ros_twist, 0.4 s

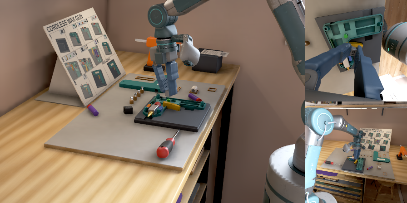R 504 -195 89, -18 6 -98, -86 47 19, 15. Base. Camera 201 1349 628, 22 -91 -35, -97 -25 5

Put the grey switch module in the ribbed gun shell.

twist: {linear: {x: -0.007, y: -0.126, z: -0.036}, angular: {x: 0.12, y: 0.14, z: 0.92}}
gripper: {position: 0.000}
cmd_vel: {linear: {x: 0.000, y: 0.000}, angular: {z: 0.000}}
